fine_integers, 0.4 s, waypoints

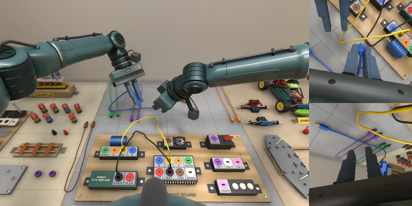R 511 -13 916, 40 42 -81, -80 60 -9, 19. L 518 59 930, -48 -37 -80, -58 81 -2, 10. Base. Head 0 43. Camera 112 0 1296, 73 0 -68, 0 -100 0
51088,-1289,91597,-11651,22572,2647,1902,51807,5950,93048,7612,-23976,2866,992,0,0,0,-1,7519

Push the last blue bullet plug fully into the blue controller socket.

56262,-3670,91632,-17141,22807,1376,1891,51235,10412,93107,4546,-27874,1718,0,2,-5,0,-5,7519
